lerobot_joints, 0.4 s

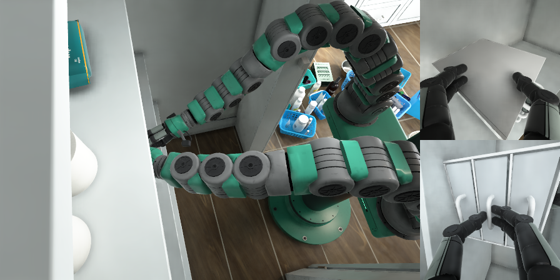R joints -9 14 10 25 -37 -11 9, 890 -97 99, 89 34 -31, 29 11 95, 5, tips 0 -13 146, 12 9 148, -12 10 147. L joints -1 16 -6 15 90 6 -5, 956 -23 206, 82 -44 -37, -50 -86 -10, 80, tips 0 49 146, 12 -48 147, -12 -48 146. Camera 759 278 875, -9 -43 -90, -99 15 3
{"right_j1.pos": -8.7, "right_j2.pos": 14.2, "right_j3.pos": 9.9, "right_j4.pos": 24.5, "right_j5.pos": -37.2, "right_j6.pos": -10.8, "right_j7.pos": 9.4, "right_grip.pos": 4, "right_thumb_x.pos": 0.0, "right_thumb_y.pos": -12.6, "right_thumb_z.pos": 146.2, "right_index_x.pos": 11.5, "right_index_y.pos": 8.6, "right_index_z.pos": 147.6, "right_middle_x.pos": -11.5, "right_middle_y.pos": 9.6, "right_middle_z.pos": 147.3, "left_j1.pos": -0.8, "left_j2.pos": 16.2, "left_j3.pos": -6.3, "left_j4.pos": 15.2, "left_j5.pos": 90.0, "left_j6.pos": 6.5, "left_j7.pos": -4.7, "left_grip.pos": 63, "left_thumb_x.pos": 0.0, "left_thumb_y.pos": 49.2, "left_thumb_z.pos": 145.9, "left_index_x.pos": 11.5, "left_index_y.pos": -47.5, "left_index_z.pos": 146.9, "left_middle_x.pos": -11.5, "left_middle_y.pos": -48.3, "left_middle_z.pos": 146.0}

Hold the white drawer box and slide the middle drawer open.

{"right_j1.pos": -7.8, "right_j2.pos": 13.8, "right_j3.pos": 9.7, "right_j4.pos": 25.2, "right_j5.pos": -36.4, "right_j6.pos": -11.3, "right_j7.pos": 8.2, "right_grip.pos": 0, "right_thumb_x.pos": 0.0, "right_thumb_y.pos": 16.2, "right_thumb_z.pos": 129.2, "right_index_x.pos": 11.5, "right_index_y.pos": -11.3, "right_index_z.pos": 135.7, "right_middle_x.pos": -11.5, "right_middle_y.pos": -11.7, "right_middle_z.pos": 136.0, "left_j1.pos": -0.7, "left_j2.pos": 16.3, "left_j3.pos": -6.6, "left_j4.pos": 15.2, "left_j5.pos": 89.6, "left_j6.pos": 6.2, "left_j7.pos": -5.0, "left_grip.pos": 64, "left_thumb_x.pos": 0.0, "left_thumb_y.pos": 49.8, "left_thumb_z.pos": 145.3, "left_index_x.pos": 11.5, "left_index_y.pos": -47.8, "left_index_z.pos": 146.9, "left_middle_x.pos": -11.5, "left_middle_y.pos": -48.3, "left_middle_z.pos": 147.0}
